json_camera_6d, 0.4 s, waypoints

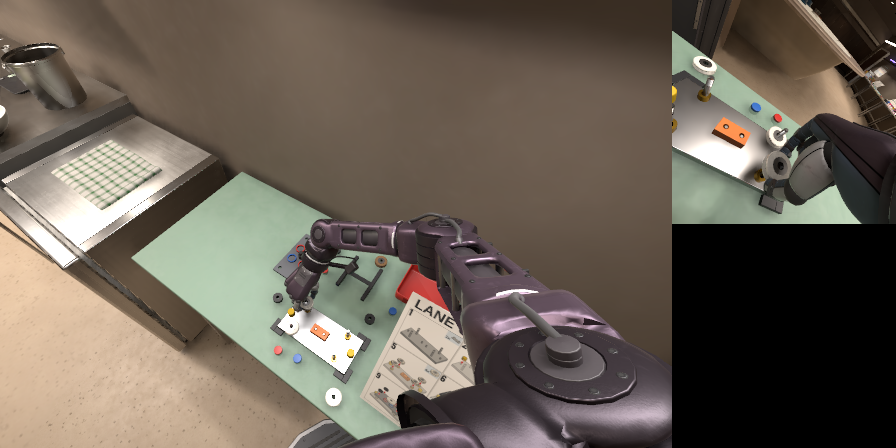R -74 192 738, 0 63 78, -69 56 -46, 19, tips 12 17 104, 13 59 105, 5 38 53, -8 35 48, -18 35 43. Base. Camera 758, 0 -62 -78
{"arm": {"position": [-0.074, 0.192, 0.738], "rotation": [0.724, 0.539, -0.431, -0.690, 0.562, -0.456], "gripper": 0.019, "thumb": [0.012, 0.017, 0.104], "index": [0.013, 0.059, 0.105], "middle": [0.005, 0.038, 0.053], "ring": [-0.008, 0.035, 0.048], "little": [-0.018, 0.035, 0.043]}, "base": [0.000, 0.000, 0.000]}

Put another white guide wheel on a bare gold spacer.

{"arm": {"position": [-0.074, 0.199, 0.746], "rotation": [0.724, 0.540, -0.430, -0.690, 0.563, -0.455], "gripper": 0.003, "thumb": [0.014, 0.030, 0.101], "index": [0.014, 0.046, 0.101], "middle": [0.005, 0.038, 0.053], "ring": [-0.008, 0.034, 0.048], "little": [-0.018, 0.035, 0.043]}, "base": [0.000, 0.000, 0.000]}
